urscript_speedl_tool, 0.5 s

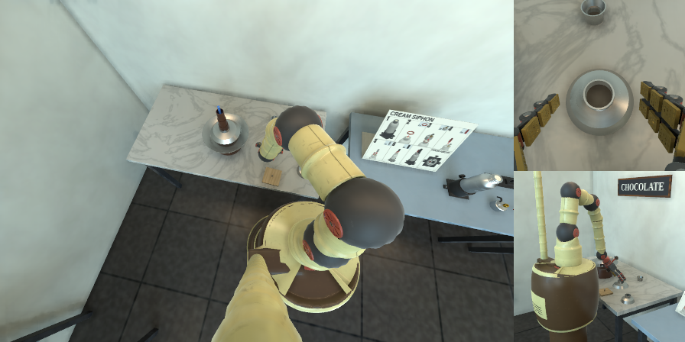R 81 997 545, 12 81 58, 98 0 -20, 116. Camera 1069, 0 93 36, 100 0 0

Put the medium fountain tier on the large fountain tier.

speedl(in_tool([-0.001, -0.002, 0.026, -0.02, 0.00, -0.01]), a=5)
rq_move(109)
